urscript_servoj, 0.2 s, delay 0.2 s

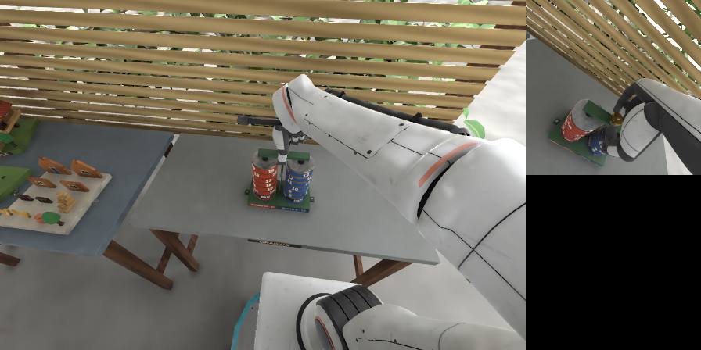R joints -25 -17 125 -35 47 26, 498 165 267, 0 0 -100, 100 0 0, 21, tips 24 38 154, 24 98 158, 9 62 95, -14 59 85, -31 57 77. Torso joints 475. Base. Camera 17 168 736, 63 8 -77, 12 -99 0
servoj([-0.4340, -0.3045, 2.1812, -0.6099, 0.8164, 0.4537])
rq_move(216)
set_thumb([0.024, 0.038, 0.154])
set_index([0.024, 0.098, 0.158])
set_middle([0.009, 0.062, 0.095])
set_ring([-0.014, 0.059, 0.085])
set_little([-0.031, 0.057, 0.077])
set_torso([0.475])
set_base([0.000, 0.000, 0.0000])

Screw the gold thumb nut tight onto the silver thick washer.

servoj([-0.3692, -0.3538, 2.2253, -0.5574, 0.7943, 0.3761])
rq_move(221)
set_thumb([0.024, 0.037, 0.154])
set_index([0.023, 0.094, 0.156])
set_middle([0.009, 0.062, 0.099])
set_ring([-0.014, 0.058, 0.088])
set_little([-0.030, 0.056, 0.080])
set_base([0.000, 0.000, -0.0007])
